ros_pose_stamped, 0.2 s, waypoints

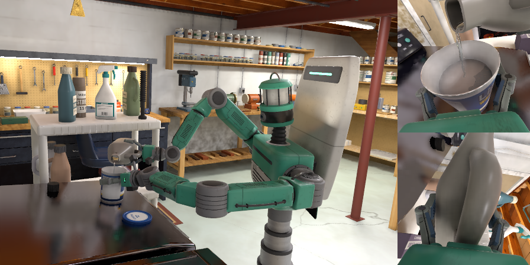R 703 -159 220, 100 -6 1, -1 -7 100, 94. L 739 -11 143, 78 -58 -24, -61 -79 -8, 102. Base. Camera 535 1350 629, -11 -97 -20, -99 10 5
right_pose: {position: {x: 0.7026, y: -0.1592, z: 0.2196}, orientation: {x: 0.529, y: 0.466, z: 0.503, w: 0.500}}
right_gripper: {position: 0.0938}
left_pose: {position: {x: 0.7389, y: -0.0113, z: 0.1428}, orientation: {x: 0.737, y: -0.278, z: 0.592, w: 0.171}}
left_gripper: {position: 0.1019}
base: {forward: 0.0000, left: 0.0000, turn_left: 0.000}

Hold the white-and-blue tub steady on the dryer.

right_pose: {position: {x: 0.7018, y: -0.1599, z: 0.2239}, orientation: {x: 0.523, y: 0.470, z: 0.500, w: 0.506}}
right_gripper: {position: 0.0840}
left_pose: {position: {x: 0.7384, y: -0.0114, z: 0.1432}, orientation: {x: 0.737, y: -0.278, z: 0.592, w: 0.172}}
left_gripper: {position: 0.0961}
base: {forward: 0.0000, left: 0.0002, turn_left: 0.000}
